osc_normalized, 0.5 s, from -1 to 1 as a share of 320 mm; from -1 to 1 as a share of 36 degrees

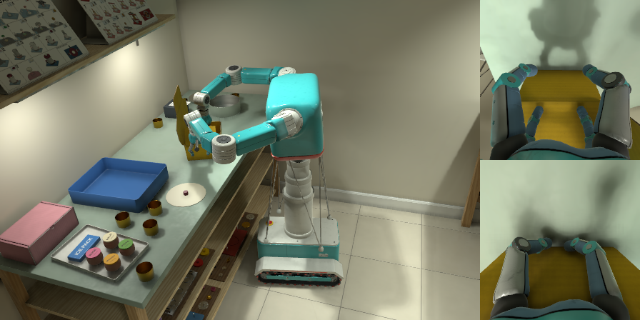R 507 -111 15, 1 0 -100, -79 61 -1, 24, tips 0 -25 122, 18 0 122, 0 12 121, -12 0 121. L 467 178 101, 6 -42 -91, 60 74 -30, 89, tips 0 52 123, 52 0 123, 0 -51 123, -51 0 123. Base. Camera -28 1883 1084, 15 -84 -52, -99 -13 -8

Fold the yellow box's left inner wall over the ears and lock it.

[0.000, 0.000, 0.000, 0.000, 0.000, 0.000, 0.62, 0.000, 0.000, 0.000, 0.000, 0.000, 0.000, 0.000, 0.000, 0.000, 0.000, 0.000, 0.000, 0.028, -0.185, -0.002, 0.000, 0.000, 0.000, -0.45, 0.000, 0.000, 0.000, 0.000, 0.000, 0.000, 0.000, 0.000, 0.000, 0.000, 0.000, 0.000, 0.000, 0.000, 0.000]
